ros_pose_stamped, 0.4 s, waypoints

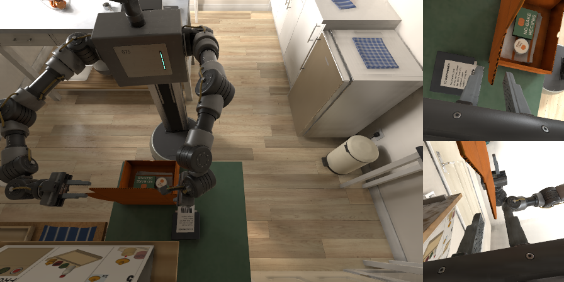R 669 -198 323, 10 99 0, -99 10 0, 31. L 701 110 250, -5 -46 -88, -99 11 0, 31. Base. Camera 866 224 994, -45 5 -89, 10 100 0
right_pose: {position: {x: 0.6686, y: -0.1984, z: 0.3232}, orientation: {x: -0.473, y: 0.526, z: 0.475, w: 0.524}}
right_gripper: {position: 0.0307}
left_pose: {position: {x: 0.7006, y: 0.1098, z: 0.2500}, orientation: {x: 0.649, y: -0.722, z: 0.159, w: 0.180}}
left_gripper: {position: 0.0307}
base: {forward: 0.0000, left: 0.0000, turn_left: 0.000}

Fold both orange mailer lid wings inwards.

right_pose: {position: {x: 0.6698, y: -0.1834, z: 0.3226}, orientation: {x: -0.472, y: 0.528, z: 0.475, w: 0.522}}
right_gripper: {position: 0.0277}
left_pose: {position: {x: 0.6995, y: 0.1003, z: 0.2314}, orientation: {x: 0.650, y: -0.721, z: 0.158, w: 0.180}}
left_gripper: {position: 0.0277}
base: {forward: -0.0003, left: 0.0000, turn_left: -0.001}
